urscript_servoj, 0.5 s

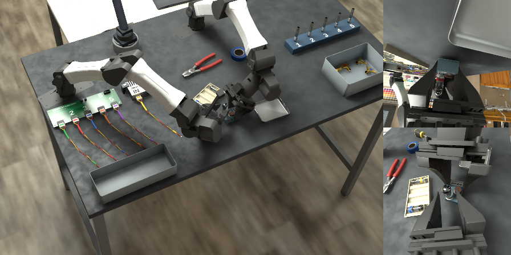R joints 24 59 58 45 34 110, 496 70 59, -17 83 -53, 98 21 2, 37. L joints 13 52 56 71 49 -88, 512 111 18, -14 -65 -75, 98 -20 0, 39. Camera 1329 -773 1467, -47 40 -79, 62 79 3
servoj([0.4122, 1.0302, 1.0142, 0.7829, 0.5950, 1.9252]) # right
rq_move(129) # right
servoj([0.2333, 0.9091, 0.9762, 1.2328, 0.8479, -1.5335]) # left
rq_move(122) # left

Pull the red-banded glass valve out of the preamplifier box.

servoj([0.4123, 1.0505, 0.9799, 0.8165, 0.5950, 1.9111]) # right
rq_move(169) # right
rq_move(156) # left
